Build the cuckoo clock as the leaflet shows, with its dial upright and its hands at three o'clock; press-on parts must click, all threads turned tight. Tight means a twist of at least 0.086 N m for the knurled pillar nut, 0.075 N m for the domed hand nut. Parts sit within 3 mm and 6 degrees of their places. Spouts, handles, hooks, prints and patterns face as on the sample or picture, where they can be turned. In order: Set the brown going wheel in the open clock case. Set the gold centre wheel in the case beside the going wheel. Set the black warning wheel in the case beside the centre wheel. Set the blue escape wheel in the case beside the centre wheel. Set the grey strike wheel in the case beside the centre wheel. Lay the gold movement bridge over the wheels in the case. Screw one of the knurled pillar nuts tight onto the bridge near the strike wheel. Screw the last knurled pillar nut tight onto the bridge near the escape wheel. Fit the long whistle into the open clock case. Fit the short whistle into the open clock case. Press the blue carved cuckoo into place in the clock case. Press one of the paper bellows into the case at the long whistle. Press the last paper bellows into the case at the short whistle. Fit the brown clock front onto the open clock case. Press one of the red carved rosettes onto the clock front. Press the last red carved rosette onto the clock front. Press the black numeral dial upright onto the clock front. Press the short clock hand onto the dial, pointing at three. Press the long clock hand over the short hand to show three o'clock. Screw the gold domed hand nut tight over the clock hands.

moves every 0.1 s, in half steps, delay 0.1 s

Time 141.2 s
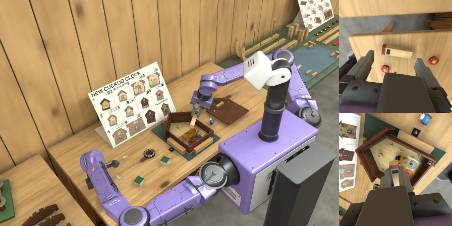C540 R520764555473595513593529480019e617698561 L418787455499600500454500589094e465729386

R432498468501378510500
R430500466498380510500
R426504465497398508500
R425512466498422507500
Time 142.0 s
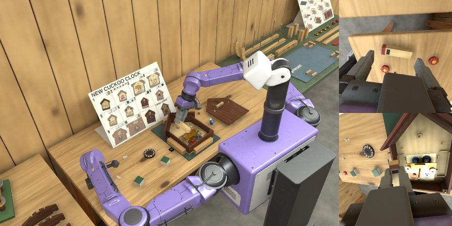C540 R500767546468593483569535563019e601708561 L418787455499600500454500589094e465729386

R497590500
R500578500
R500552500
hold
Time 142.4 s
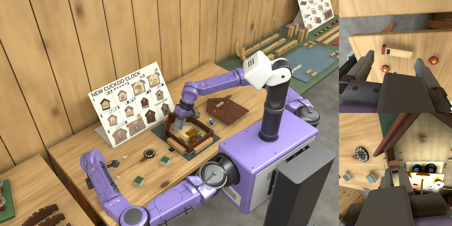C540 R498780545468593482568536564019e598715561 L418787455499600500454500589094e465729386

hold
hold
hold
R499510501499500499500
R496518501
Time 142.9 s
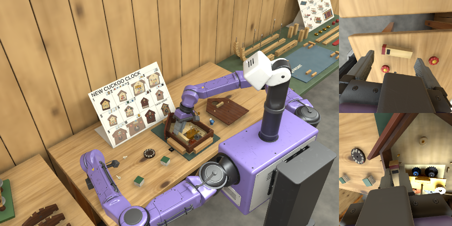C540 R498784545468593483568536564019e598716561 L418787455499600500454500589094e465729386

R496524501
R499526501
R499518501
hold
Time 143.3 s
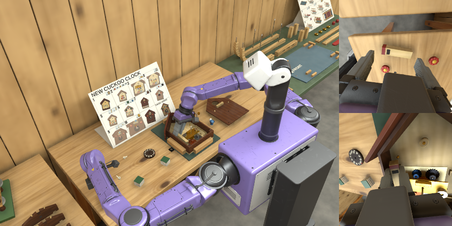C540 R498787545468593482568535564019e597718561 L418787455499600500454500589094e465729386

hold
hold
hold
R501500501500500500510
R501500501500500500508
